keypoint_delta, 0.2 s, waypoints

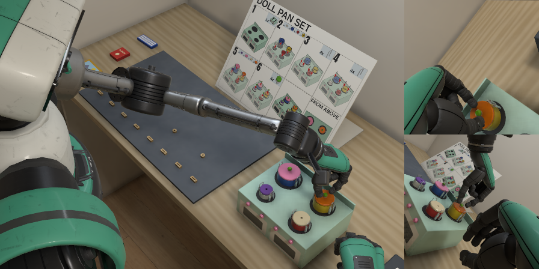R 273 892 536, 4 86 50, 7 -50 86, 12, tips 15 33 124, 21 60 125, 4 61 125, -12 61 122, -28 63 109. L 274 895 707, -1 100 -1, -96 -1 -30, 5, tips 16 -32 125, 16 -61 125, 7 -43 74, -10 -41 66, -22 -39 59. Base. Camera 1029, 0 71 70, 100 0 0

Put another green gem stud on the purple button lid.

R500500500500499500500499500t500500500i500500500m500500499r500500500l500500500 L474477522498500499507499502t499502499i499497500m500500499r500500500l500500500
